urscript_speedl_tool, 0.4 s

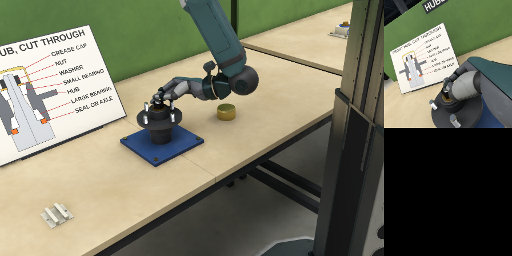R -115 472 960, -84 38 -37, -41 -1 91, 0, tips 24 61 111, 15 62 125, 7 45 63. Base. Camera 599, -2 50 87, 100 5 0

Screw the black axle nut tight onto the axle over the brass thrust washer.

speedl(in_tool([-0.003, 0.008, -0.005, -0.02, -0.01, 0.01]), a=5)
rq_move(255)
set_thumb([-0.007, -0.076, 0.026])
set_index([-0.014, 0.088, 0.039])
set_middle([0.000, 0.000, 0.009])
set_base([0.000, 0.000, 0.004])
